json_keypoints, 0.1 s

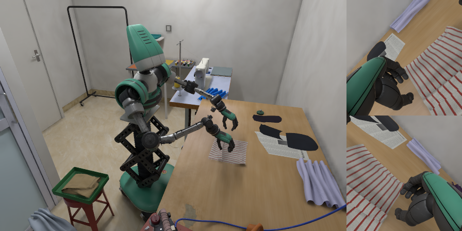R 608 -140 901, 9 2 -100, 97 21 9, 31, tips 15 24 124, 21 70 125, 4 70 125, -12 70 121, -28 72 109. L 606 89 899, 8 -2 -100, -98 18 -9, 30, tips 15 -24 125, 21 -70 125, 4 -69 125, -13 -70 121, -28 -72 109. Base. Camera 658 -1200 1731, -29 81 -51, 94 33 -1
{"right": {"points": [597.3, -143.1, 1020.3, 582.9, -145.5, 898.5, 632.4, -135.0, 903.1], "thumb": [15.1, 24.1, 124.2], "index": [21.3, 70.3, 124.8], "middle": [4.1, 69.6, 125.1], "ring": [-12.2, 70.1, 121.3], "little": [-27.8, 72.0, 108.9]}, "left": {"points": [595.9, 91.7, 1018.5, 581.4, 93.8, 896.8, 630.6, 84.9, 901.1], "thumb": [14.9, -24.2, 124.5], "index": [21.0, -69.6, 125.1], "middle": [3.8, -69.2, 125.2], "ring": [-12.8, -69.7, 121.3], "little": [-27.5, -71.9, 109.1]}, "base": [0.0, 0.0, 0.000]}

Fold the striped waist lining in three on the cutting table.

{"right": {"points": [590.7, -140.6, 1012.0, 579.2, -142.3, 890.6, 620.8, -133.8, 894.1], "thumb": [15.1, 28.7, 124.2], "index": [21.3, 67.4, 124.8], "middle": [4.1, 64.9, 125.1], "ring": [-12.2, 66.3, 121.3], "little": [-27.8, 67.4, 108.9]}, "left": {"points": [589.2, 90.0, 1010.2, 577.2, 90.7, 889.1, 617.2, 83.6, 892.0], "thumb": [14.9, -29.7, 124.5], "index": [21.0, -66.0, 125.1], "middle": [3.8, -64.7, 125.2], "ring": [-12.8, -66.0, 121.3], "little": [-27.5, -67.3, 109.0]}, "base": [0.2, 0.0, 0.000]}
